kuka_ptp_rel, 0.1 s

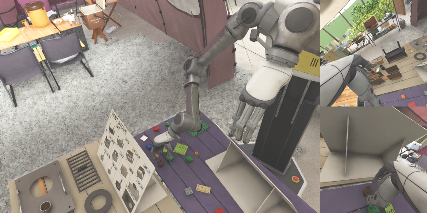R joints 16 39 -48 88 -3 -67 112, 610 -348 60, 20 14 -97, 62 -79 1, 25, tips 14 22 134, 16 80 135, 7 47 80, -11 44 71. L joints 91 45 -59 110 67 -97 80, 659 45 623, 0 0 -100, -100 0 0, 104, tips 9 10 133, 25 -112 135, 7 -113 135, -11 -113 131. Torso joints 840. Base. Camera 1090 191 1057, -51 -54 -67, -68 73 -7

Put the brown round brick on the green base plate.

R: PTP_REL {A1 0.17, A2 -0.62, A3 -0.10, A4 -1.88, A5 -0.17, A6 1.42, A7 0.03}
R: GRIP(24.1)
R: SET_thumb({thumb_x 0.1, thumb_y -1.8, thumb_z 0.5})
R: SET_index({index_x 0.1, index_y 1.8, index_z 0.5})
